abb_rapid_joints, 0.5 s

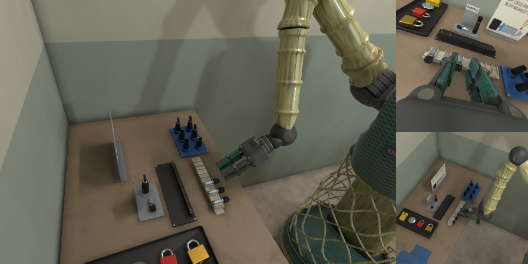R joints 137 19 14 134 18 57 151, 716 -216 72, 85 -8 -52, -9 -100 1, 27. Torso joints 541. Base. Camera 1097 240 676, -39 -69 -61, -90 43 9
MoveAbsJ [137.4,19.1,14.3,133.8,17.8,57.4,150.9], vmax, fine, tool0;
g_MoveTo 27.3;
Set_torso [541.3];
Set_base [0.0,0.0,0.0];

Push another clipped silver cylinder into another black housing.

MoveAbsJ [135.5,20.2,15.1,133.8,16.0,60.2,151.0], vmax, fine, tool0;
